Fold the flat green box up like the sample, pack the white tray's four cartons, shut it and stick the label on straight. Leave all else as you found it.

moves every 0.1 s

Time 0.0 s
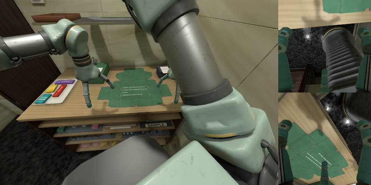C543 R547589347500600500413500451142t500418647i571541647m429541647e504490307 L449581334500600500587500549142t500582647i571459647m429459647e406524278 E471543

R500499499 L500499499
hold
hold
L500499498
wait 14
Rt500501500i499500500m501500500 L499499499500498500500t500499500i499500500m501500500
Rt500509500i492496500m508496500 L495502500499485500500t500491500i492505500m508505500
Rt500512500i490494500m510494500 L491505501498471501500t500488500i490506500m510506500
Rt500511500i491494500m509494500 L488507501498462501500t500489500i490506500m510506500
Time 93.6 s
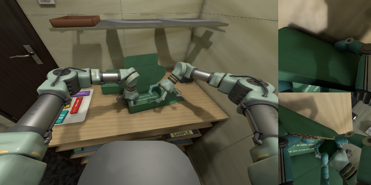C543 R525612352437571469436430468047t500468633i527516633m472516633e602561313 L487631358494600503405493530047t500532635i527484632m473484633e430557324 E500543

R501500502500501499500
R505497518502506495500 Li504491508
R511492529504510490500
R519482530505511486500 Lt500497499i505491508
R527475526506509484500
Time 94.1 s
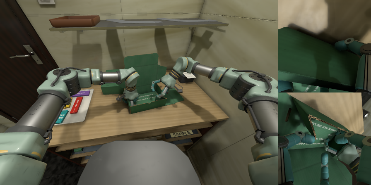C543 R531608361444580480424440473047t500469633i527516633m472516633e601556313 L487631357494600503405493530047t500532635i527484632m473484632e430557324 E500543

R535476524506507483500
R541484524505505484500t500499500 Lm494496505
R547494526504503485500 Lt500498499
R550502526504501486500
R552506526504500487500
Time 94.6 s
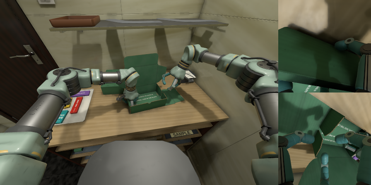C543 R552604373464593490411463474047t500468633i527516633m472516633e599545314 L487631358494600503405493530047t500532635i527484632m473484632e430557324 E500543

R550510525504500488500
R546518523503500489500
R539527519503500489500 Li506490508
R529534513502500491500 Lt500498499
R519536508502500493500
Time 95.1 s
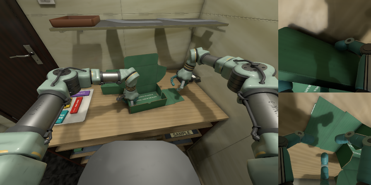C543 R572615382480598494406479473047t500468633i527516633m472516633e594548316 L487631357494600503405493531047t500532635i527484632m473484632e430557324 E500543

R513533504
R509526503501500497500
R505515501501500498500
Li507490508m493496505
hold
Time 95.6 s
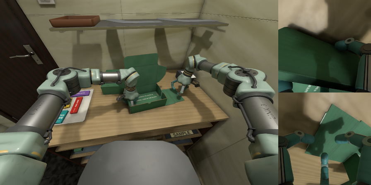C543 R575624383484599495405483473047t500468633i527516633m472516633e594554317 L487631357494600503405493531047t500532635i527484632m473484632e429557324 E500543

hold
R500506501499500503500
R501513502498500506500 Lt500499499i507489508
R501516501498500507500
R500513500499500506500
R496507499499500504500
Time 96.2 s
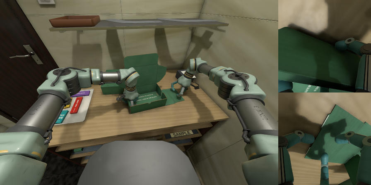C543 R575629383476597493407475473047t500468633i527516633m472516633e592559318 L487631357494600503405493531048t500533635i527484632m473484632e430557324 E500543

R493503498499500503500 Li508489508
R490500498
R491501497
R491501497t500501500 Lt500498500
R492501497t500503500 Lm492495505
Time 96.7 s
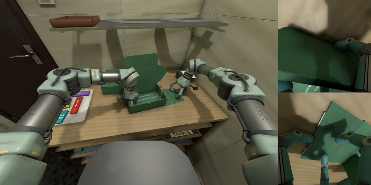C543 R573629383474596493407473473050t500465633i527516633m472516633e592559318 L487631358494600503405493531048t500533635i527485632m473484632e429557324 E500543

Rt500505500 Li508488508
R494501498t500507500
R494499498 Lt500498499
R494497498t500508499
R493494498t500509498
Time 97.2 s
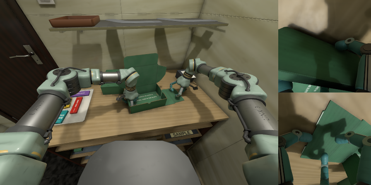C543 R572628382474596493407474473051t500463635i527516633m472516633e592558318 L486631357494600503405493531047t500533635i528484632m473484632e429557324 E500543

R493491498t500511497 Li509488508
R492487497499500502500t500512496
R491484497499500503500t500513495 Li509487508
R488480497498500506500 Lm491495505
R485477496497499509500t500514495
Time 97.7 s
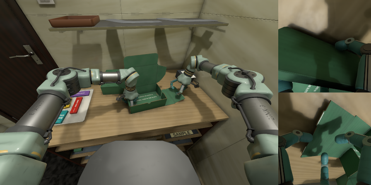C543 R571622382472596493408471474050t500464634i527516633m472516633e593555317 L486631357494600503405493531048t500533635i528484632m473484632e429557323 E500543

R481477495496499511500 Lt500498499
R479479494496499511500t500513497
R481488495497500508500t500510499
R488497497498500505500t500504502
Rt500499504
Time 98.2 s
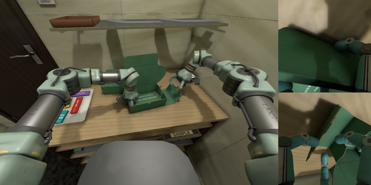C543 R566613381460591489412459475040t500479628i527516633m472516633e593553317 L487631358494600503405493531048t500532635i527484632m473484632e430557324 E500543

Rt500495505 Li510487509m491496506
Rt500494505
R496503499t500492505
Rt500492505
Rt500493504
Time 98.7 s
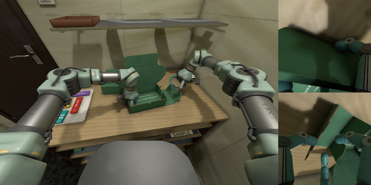C543 R566613381460591489413458475044t500474631i527516633m472516633e593553317 L487631358494600503405493531048t500532635i527484632m473484632e429557324 E500543

Rt500494504
R498506499t500495504 Li510487509m490496506
R508512502500499498500
R519520506500499497500t500497503
R522527507500500496500
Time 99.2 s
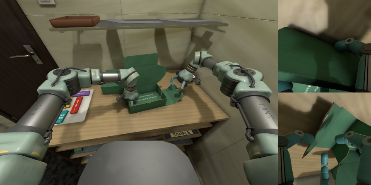C543 R570616382462592489412460474048t500467634i527516633m472516633e591555318 L487631358494600503405493531048t500532635i527484632m473484632e429557324 E500543

R519529505501500496500
R512527502501500496500t500501499
R505523500501500497500t500501498
R500514500t500501498
R498506499 Lm490497506
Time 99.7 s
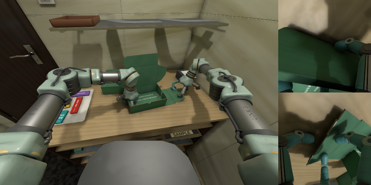C543 R575628383466594490410465474047t500468633i527516633m472516633e585562320 L487631357494600503405493531048t500532635i527484632m473484632e430557324 E500543

R494502498
R489500496 Li511488508
R485500495
R484499495499500501500 Li511488509
R485498495
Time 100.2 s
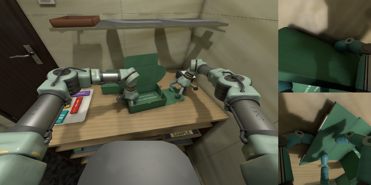C543 R571628382467594490410465474047t500468632i527516633m472516633e590561318 L487631357494600503405493531047t500532635i527484632m473484632e430557324 E500543

R484495495
R484487495499500503500
R484476495499500506500 Lm489497507
R483462495498500509500
R478452494497500509500
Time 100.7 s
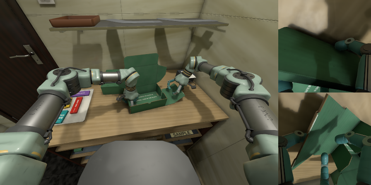C543 R563620380460591489413459474048t500468633i527516633m472516633e594556317 L487631357494600503405493531047t500532635i527484632m473484632e430557324 E500543

R470450491498500507500t500501500
R463453489499500503500e502471498
R455460486t500502500
R447466485 L499518499500500502500i511487508
R442477483
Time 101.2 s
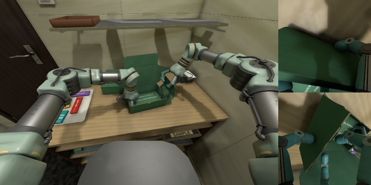C543 R545599374455588487415453475048t500468633i527516633m472516633e595544316 L487631358494600503405493531047t500532635i528484632m473484632e429557324 E500543

R443486484t500502499
R461494489
R482498496 Lm488496506
R497500500
hold
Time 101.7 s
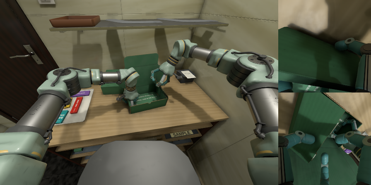C543 R530595370455589487415454475047t500469632i527516633m472516633e592542317 L487631358494600503405494531048t500532635i528484632m473484632e430557324 E500543

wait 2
Rt500499501
R501502501 Lt500498499m487497506
hold
Rt500499501
Rt500499501 Lt500498500
Rt500499502
